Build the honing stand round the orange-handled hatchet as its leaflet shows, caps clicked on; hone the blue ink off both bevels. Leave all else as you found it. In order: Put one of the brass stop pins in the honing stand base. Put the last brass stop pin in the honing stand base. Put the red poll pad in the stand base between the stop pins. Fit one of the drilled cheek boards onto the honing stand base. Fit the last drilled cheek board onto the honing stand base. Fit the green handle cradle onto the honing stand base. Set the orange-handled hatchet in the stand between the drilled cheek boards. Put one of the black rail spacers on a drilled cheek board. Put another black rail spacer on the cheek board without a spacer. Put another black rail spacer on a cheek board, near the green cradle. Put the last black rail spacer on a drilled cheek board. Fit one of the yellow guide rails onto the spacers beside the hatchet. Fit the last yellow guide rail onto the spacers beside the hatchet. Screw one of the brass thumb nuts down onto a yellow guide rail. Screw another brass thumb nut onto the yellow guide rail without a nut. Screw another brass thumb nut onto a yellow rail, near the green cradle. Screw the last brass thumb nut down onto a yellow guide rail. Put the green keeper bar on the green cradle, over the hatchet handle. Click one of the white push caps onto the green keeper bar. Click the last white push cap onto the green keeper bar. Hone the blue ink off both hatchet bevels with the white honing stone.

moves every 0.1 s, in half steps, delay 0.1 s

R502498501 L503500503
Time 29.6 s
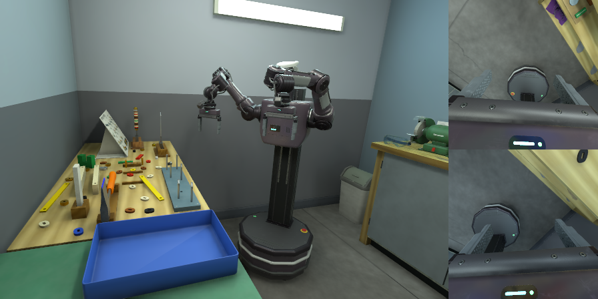C514 R484569600500600500411500546110e498489675 L563552508500600500411500546110e615492564

R503496500 L503498503
R504492501e500492494 L504492501e496498499
R503484503e500484494 L504486501e497488497
R503476503e500478494 L506478502e497482497
R503470500e498472493 L505472504e496478499
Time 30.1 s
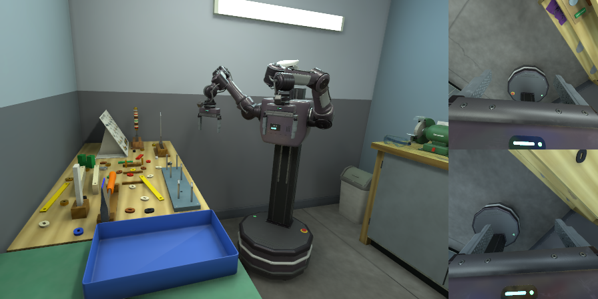C514 R484565600500600500411500546110e498486675 L563549508500600500411500546110e615489564

R503464500e498466493 L503466503e494470498
R502460501e498460493 L503462503e493464499
R503454503e501456493 L503456503e490462502
R503448503e502454494 L504448501e486462507
R504446501e504454493 L504448501e486462507
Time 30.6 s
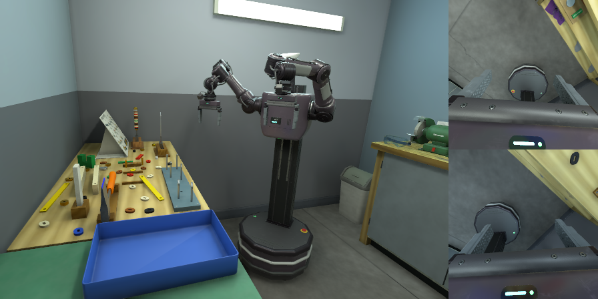C514 R484554600500600500411500546110e498475675 L563538508500600500411500546110e614478565

R503452500e502456494 L503454503e490464502
R502458501e501458493 L503460503e493464499
R502460501e498458493 L504460501e496464499
R504456501e500458494 L504456501e493464499
R504454501e500456494 L505456504e494462500
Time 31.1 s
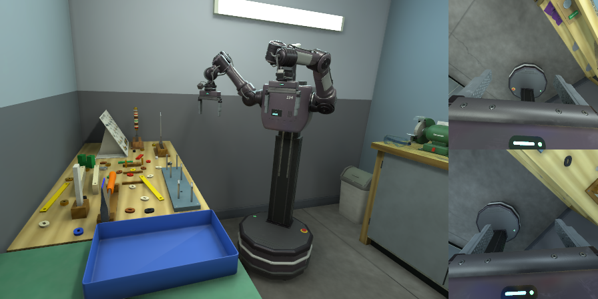C514 R484540600500600500411500546110e498463675 L563524508500600500411500546110e614467566

R503456503e500458494 L505460504e496462499
R503458503e500458494 L506460502e496464499
R504456501e501458493 L504458501e493464499
R503456500e499458492 L503458503e493462499
R502456501e499458492 L503458503e494462500
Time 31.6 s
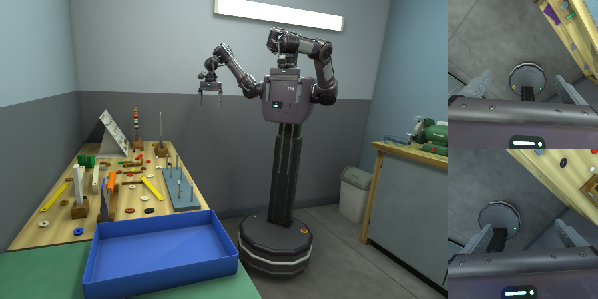C514 R484530600500600500411500546110e498451675 L563514508500600500411500546110e614455566

R503458503e498458493 L503460503e496462499
R504456501e500456494 L506458502e493462499
R504454501e501456493 L506454502e493464499
R503456503e501456493 L503458503e493462499
R502456501e501458493 L505458504e494462500
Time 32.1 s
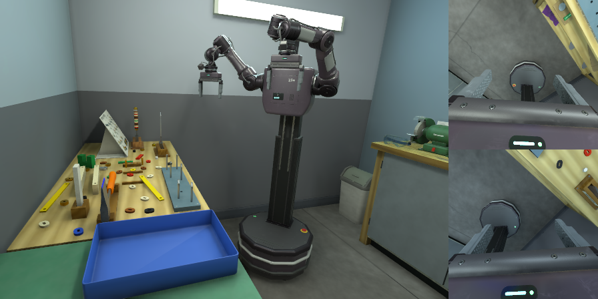C514 R484517600500600500411500546110e498439675 L563501508500600500411500546110e614443566

R503456500e499458492 L506458502e494464500
R504456501e499458492 L504458501e493464499
R504456501e500456494 L504458501e493462499
R503454503e500456494 L505456504e493462499
R503456503e498458493 L505458504e494462500
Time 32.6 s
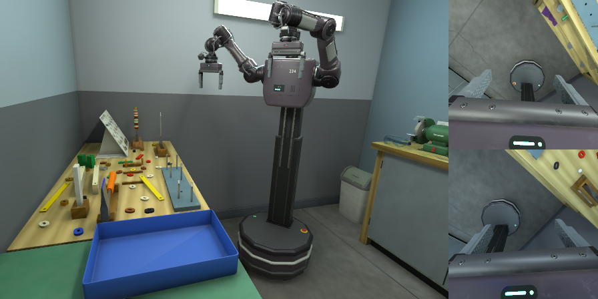C514 R484505600500600500411500546110e498427675 L563488508500600500411500546110e614431566

R504456501e499458492 L505458504e494462500
R504458501e499458492 L506460502e493464499
R504456501e501456493 L506458502e493466499
R503458503e499458492 L504460501e493464499
R503456503e499458492 L503458503e493464499
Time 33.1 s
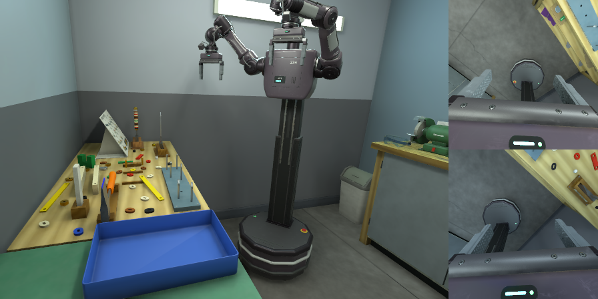C514 R484494600500600500411500546110e498416675 L563478508500600500411500546110e614419566

R503456503e499458492 L505458504e493462499
R503454500e499456492 L505458504e493462499
R504456501e499456492 L506458502e493462499
R504458501e499456492 L506458502e494464498
R504460501e498458493 L506464502e498464496
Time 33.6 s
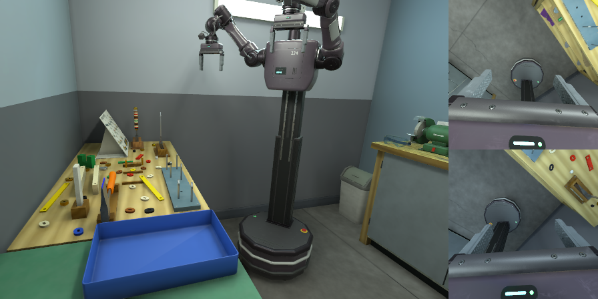C514 R484483600500600500411500546110e498404675 L563466508500600500411500546110e614407565

R504466501e496462492 L506470502e502466491
R503474503e496470492 L505476504e500474494
R503482503e498480493 L505482504e494484498
R504488501e499488492 L505488504e493494499
hold
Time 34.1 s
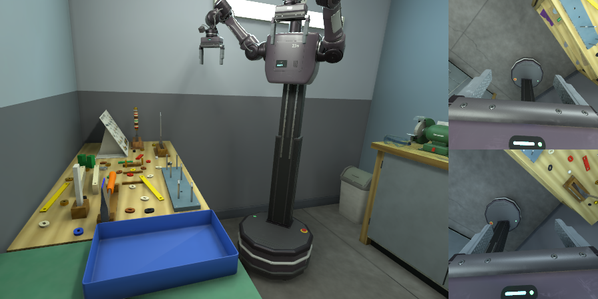C514 R484477600500600500411500546110e497397675 L563460508500600500411500546110e615400564

hold
L506500502
L506502502
R503496503 L506510505502502501500
L506524508504506498500
L506538508507512498500
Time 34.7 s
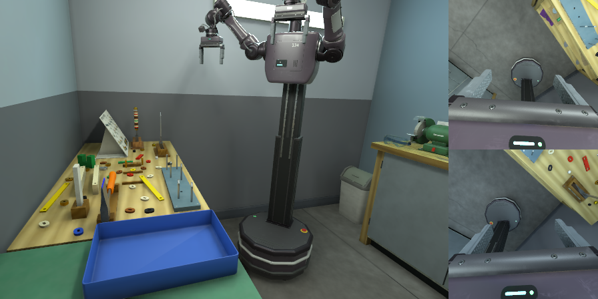C514 R484476600500600500411500546110e497397675 L563462508500600501412500547110e616401563

L504554511510516498500
L504570517513520498500
L503582524515524497500
L504592529518528500500e501546462
L502600538519532503500e506556455
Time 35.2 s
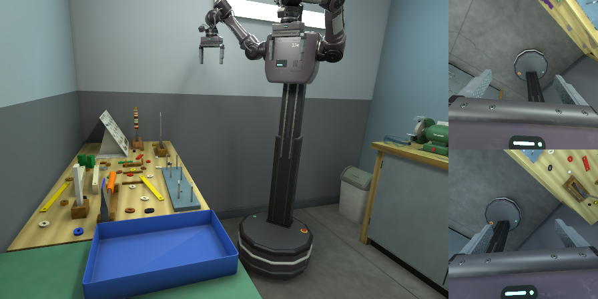C514 R484476600500600500411500546110e497397675 L562483513505599514424494565110e618408555

L503604547519536505500e509560455
L500606555522538508500e512564458
L498606564522538514500e516570456
L496604573521540518500e523578457
L494598579520540522500e528584461
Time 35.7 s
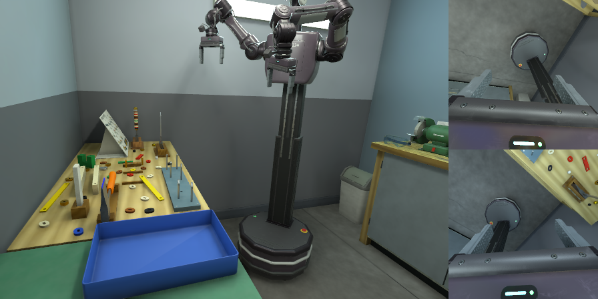C514 R484476600500600500411500546110e497397675 L561510527504595530450476583110e624426542

L491588582518536528500e531588466
L487578583517534533500e537592471
L485566579513532537500e543592476
L485554574511526540500e551596486
L484542565506520542500e556594492
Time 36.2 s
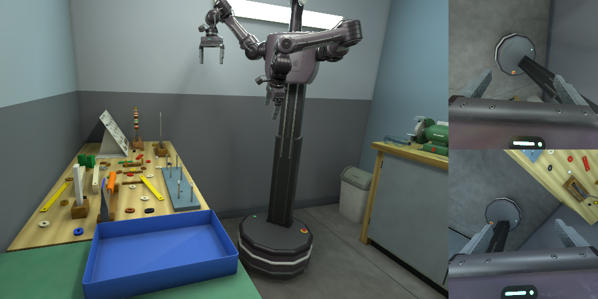C514 R484476600500600500411500546110e497397675 L556534551487588546494453588110e636451535

L483530554501516543500e557590501
L486518541498510543500e563584509
L492512525492504540500e570580517
L497506510486500538500e572572524
L504502495483496536500e572564529
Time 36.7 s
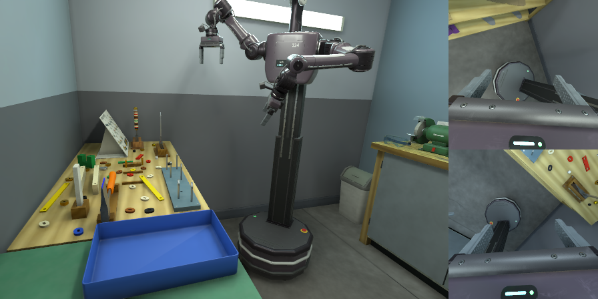C514 R484476600500600500411500546110e497397675 L553539560459580544520461590110e655474538

L511498483479494532500e574554533
L522496474475490526500e571546537
L530496465473488519500e569538540
L536496460471488515500e565528541
L540494458470488511500e563518540
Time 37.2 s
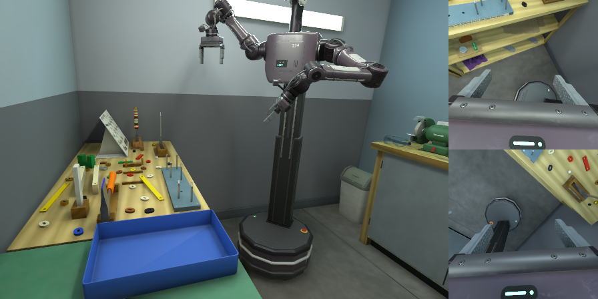C514 R484476600500600500411500546110e497397675 L558539553439576523518485597110e675486548

L546494458471488507500e557512538
L549492460471490504500e551506535
R502498501 L549492463472490500500e547502534
L547490466473490498500e541498529
L544490472474492497500e536494525
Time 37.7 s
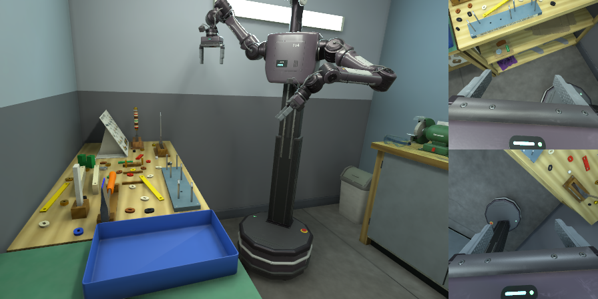C514 R485476600500600500411500546110e497397675 L570537541435576495509514599110e690487558

L542490475478494495500e529492522
L538490480481496495500e524492518
L531490485483496496500e521492515
L525492489485496496500e514496512
L518494491490498497500e508496506
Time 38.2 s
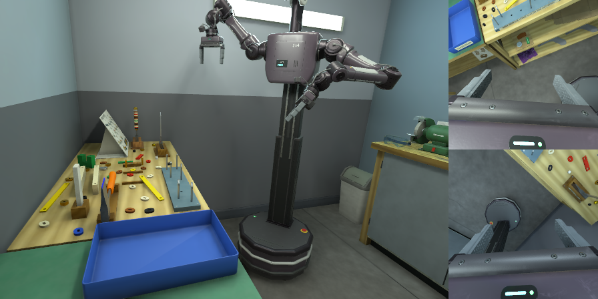C514 R485476600500600500411500546110e497397675 L580535535439576477505532595110e698484564

L511496496494500498500e503500503
L506496500
hold
hold
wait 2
L502498504
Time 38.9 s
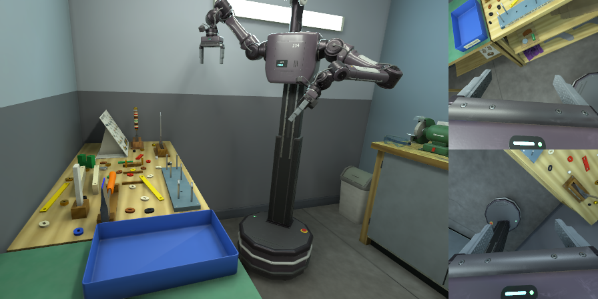C514 R484476600500600500411500546110e498397675 L582534534441576474505536593110e698483564

hold
L503498503
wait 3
L497498503502498501500
L489498507502496504500
L479496509502492510500e489526509
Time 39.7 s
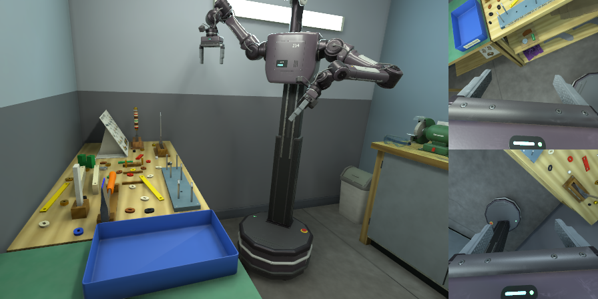C514 R485476600500600500411500546110e498397675 L582534534440576474504535594110e698484564

L468492513506486515500e487540518
L463488513507480519500e482548524
L461486512510472522500e479556532
L465486510515464526500e477564543
L473488504519458527500e475568557
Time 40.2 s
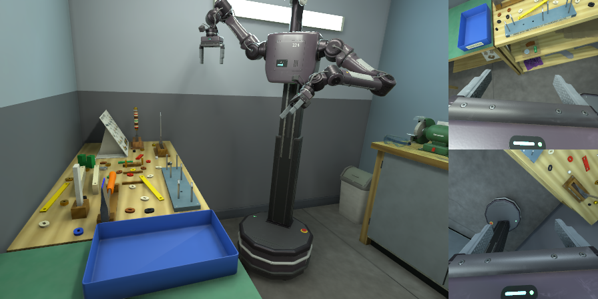C514 R484476600500600500411500546110e497397675 L572531537434568467480527594110e694498572

L488494498525450526500e473568572
L507502495530442523500e472566586
L528516492536436520500e470562600
L552532491541430516500e471550612
L577550499545426512500e472538620
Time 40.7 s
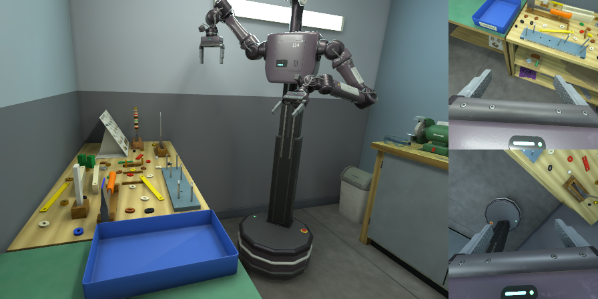C514 R484476600500600500411500546110e497397675 L573533535442566452431492572110e686514598

L598564512549424507500e471524625
L612576529551422501500e468510625
L619582548554424495500e468496619
L622580566553428493500e469486608
L619572579552434491500e473478595
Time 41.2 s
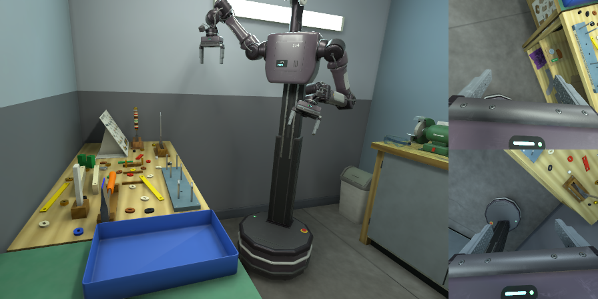C514 R484476600500600500411500546110e497397674 L602553543475588459404472498110e677516633

L610562590547440490500e477472583
L599550591543446489500e480470570
L582538585536454491500
L563526574531464492500
L546516557522474492500
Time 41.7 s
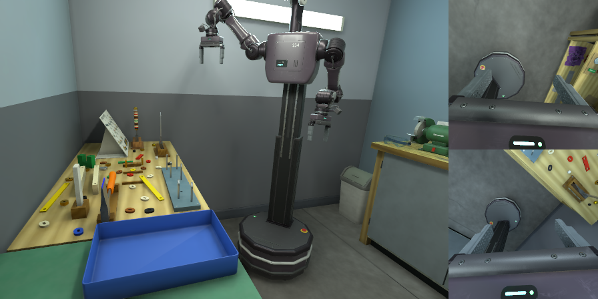C514 R484476600500600500411500546110e497397674 L628567567497600492419493442110e670507654

L527508536514484496500
L513504516
hold
hold
L503498500500500500500
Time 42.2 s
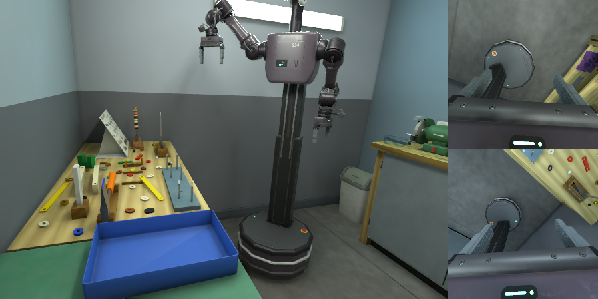C514 R484476600500600500411500546110e497397674 L633569574500600500425500434110e669505656

hold
hold
R502502501
R501510498498498499500
R500520497496494499500
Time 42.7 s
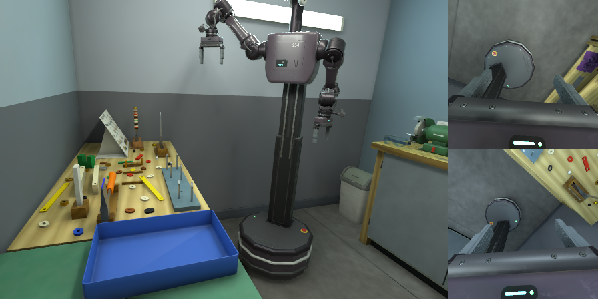C514 R484477600501600500411501546110e497397674 L633569574500600500425500434110e669505656

R497530497496492499500e475528505
R498540496494490498500e466538506
R498552493491488495500e464544509
R499560492488488495500e461552512
R503566490487486497500e460562516
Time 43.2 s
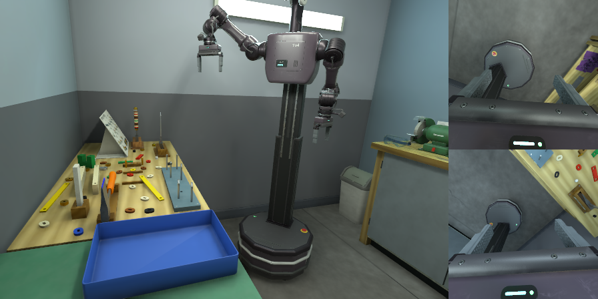C514 R483492597504600491407507535110e488408677 L633569574500600500425500434110e669505656

R506572490484486497500e460572519
R512578489483488496500e464580522
R516578487483492496500e468584523
R520580488480492496500e475592526
R523578491479496498500e483598535 L503500500
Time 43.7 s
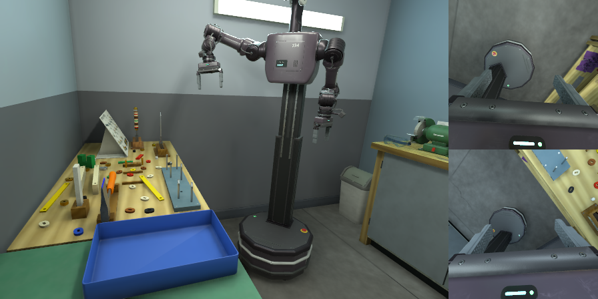C514 R485512594510597477404515525110e479430683 L633569574500600500425500434110e669505656

R528574492479500500500e492600538
R529568493479502500500
R529564496482504500500
R528558500483508501500e521594541
R526552503485512503500e529592546
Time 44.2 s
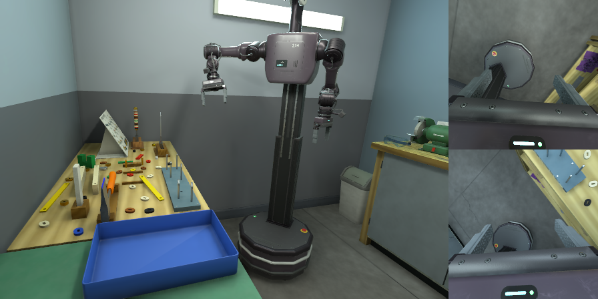C514 R492531593509591460405520524110e480457693 L633569574500600500425500434110e669506656

R522546508486514504500e538582542
R519540511489514504500e542572540
R518534513492516504500e543562539
R516530516495516503500e544554532
R514526517497514503500e542546530
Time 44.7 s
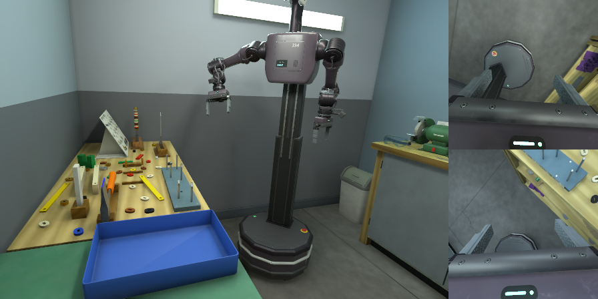C514 R497542596499587451409520536110e492476704 L633569574500600500425500434110e669506656

R511520515497514503500e539536525
R508516515499512502500e534528521
R508512515500510503500e528522516
R508508509500508503500e519516511
R506504505e510508506
